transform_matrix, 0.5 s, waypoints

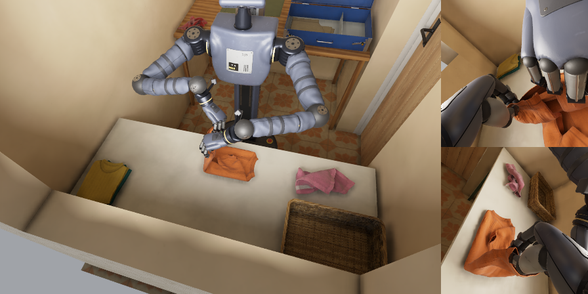R 417 -36 185, 19 -12 -97, 28 96 -6, 0, tips 16 45 122, 21 58 127, 4 53 125, -12 50 122, -28 51 109. L 536 -33 185, 4 -22 -97, -20 95 -22, 0, tips 13 -47 120, 19 -58 125, 4 -57 125, -12 -51 122, -27 -53 109. Base. Camera 1107 228 1110, -53 -20 -82, -27 96 -6
right matrix: -0.940 0.284 0.191 0.417 0.266 0.957 -0.115 -0.036 -0.215 -0.058 -0.975 0.185; gripper: 0.000; thumb: 0.016 0.045 0.122; index: 0.021 0.058 0.127; middle: 0.004 0.053 0.125; ring: -0.012 0.050 0.122; little: -0.028 0.051 0.109
left matrix: -0.979 -0.198 0.044 0.536 -0.203 0.955 -0.218 -0.033 0.001 -0.223 -0.975 0.185; gripper: 0.000; thumb: 0.013 -0.047 0.120; index: 0.019 -0.058 0.125; middle: 0.004 -0.057 0.125; ring: -0.012 -0.051 0.122; little: -0.027 -0.053 0.109
base: 0.000 0.000 0.000

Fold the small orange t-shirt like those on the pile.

right matrix: -0.939 0.294 0.175 0.416 0.265 0.949 -0.172 0.018 -0.217 -0.115 -0.969 0.167; thumb: 0.016 0.053 0.119; index: 0.020 0.047 0.123; middle: 0.005 0.051 0.123
left matrix: -0.979 -0.194 0.058 0.536 -0.203 0.936 -0.288 0.021 0.001 -0.293 -0.956 0.167; thumb: 0.019 -0.069 0.109; index: 0.019 -0.039 0.118; middle: 0.005 -0.048 0.121; ring: -0.012 -0.052 0.122
